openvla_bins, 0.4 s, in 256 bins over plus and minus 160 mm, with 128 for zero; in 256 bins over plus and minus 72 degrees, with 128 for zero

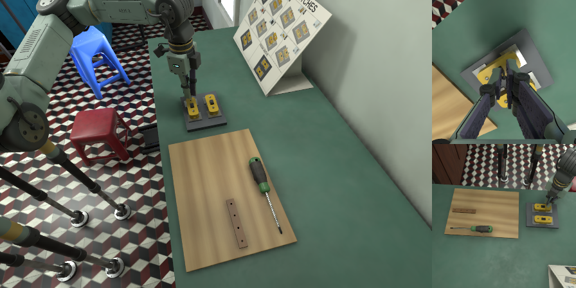R -88 -166 697, 2 59 80, 34 -76 55, 6. Camera 552, -2 -59 -81

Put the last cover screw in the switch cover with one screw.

126 126 138 128 128 128 0
